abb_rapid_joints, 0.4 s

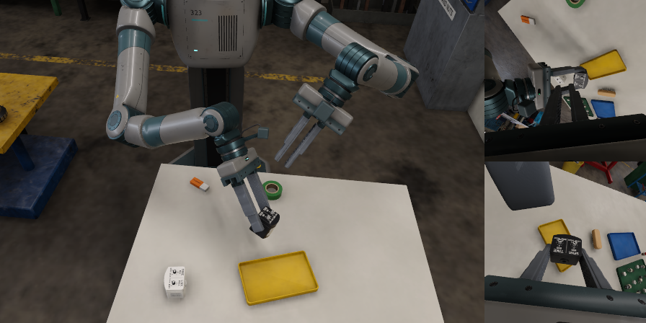R joints 64 4 -52 86 -144 81 -10, 777 108 144, 58 37 -72, 80 -45 41, 59. L joints 77 42 -51 99 -91 80 -146, 696 157 268, 33 -56 -76, 40 81 -43, 16. Torso joints 659. Camera 1311 9 888, -70 6 -71, 6 100 3
T_ROB_R: MoveAbsJ [63.6,4.5,-51.7,86.3,-144.5,80.9,-9.6], vmax, fine, tool0;
T_ROB_R: g_MoveTo 59.1;
T_ROB_L: MoveAbsJ [77.0,42.3,-51.4,99.0,-90.9,80.3,-145.9], vmax, fine, tool0;
T_ROB_L: g_MoveTo 16.5;
Set_torso [659.1];

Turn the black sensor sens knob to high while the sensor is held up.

T_ROB_R: MoveAbsJ [60.0,-0.6,-44.3,63.9,-135.3,60.6,-16.1], vmax, fine, tool0;
T_ROB_R: g_MoveTo 49.2;
T_ROB_L: MoveAbsJ [77.4,42.9,-49.8,99.4,-89.8,82.2,-145.9], vmax, fine, tool0;
